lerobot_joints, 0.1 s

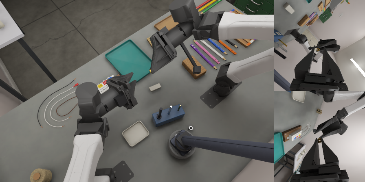R joints 25 -27 138 9 33 31, 230 -51 1000, 8 96 -28, -53 27 80, 12. L joints 35 -29 154 -23 37 -62, 262 20 981, 2 -99 -13, 61 -9 78, 28. Camera -17 199 1557, 36 -25 -90, -62 -78 -3
{"right_j1.pos": 24.8, "right_j2.pos": -27.1, "right_j3.pos": 138.1, "right_j4.pos": 9.4, "right_j5.pos": 33.1, "right_j6.pos": 30.6, "right_grip.pos": 16, "left_j1.pos": 35.3, "left_j2.pos": -28.9, "left_j3.pos": 153.7, "left_j4.pos": -22.6, "left_j5.pos": 37.4, "left_j6.pos": -62.0, "left_grip.pos": 37}

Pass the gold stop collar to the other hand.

{"right_j1.pos": 24.8, "right_j2.pos": -27.1, "right_j3.pos": 138.1, "right_j4.pos": 9.4, "right_j5.pos": 33.1, "right_j6.pos": 30.6, "right_grip.pos": 11, "left_j1.pos": 35.5, "left_j2.pos": -28.7, "left_j3.pos": 153.7, "left_j4.pos": -23.3, "left_j5.pos": 37.2, "left_j6.pos": -62.2, "left_grip.pos": 37}
